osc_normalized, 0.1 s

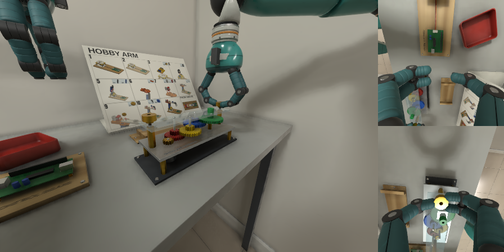R 455 -252 870, -1 -1 -100, -90 -44 1, 15, tips 0 -18 129, 12 15 130, -12 14 130. L 463 73 940, 0 0 -100, 96 29 0, 33, tips 0 26 129, 12 -25 131, -12 -25 131. Base. Camera 179 -38 938, 86 -38 -34, -40 -91 0

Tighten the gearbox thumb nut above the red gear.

[0.000, 0.000, 0.000, 0.000, 0.000, 0.000, 0.98, 0.000, 0.000, 0.000, 0.000, 0.000, 0.000, 0.000, 0.000, 0.000, -0.070, -0.135, -0.016, 0.004, 0.001, 0.239, 0.47, 0.000, 0.000, 0.000, 0.000, 0.000, 0.000, 0.000, 0.000, 0.000, 0.000, 0.000, 0.000]
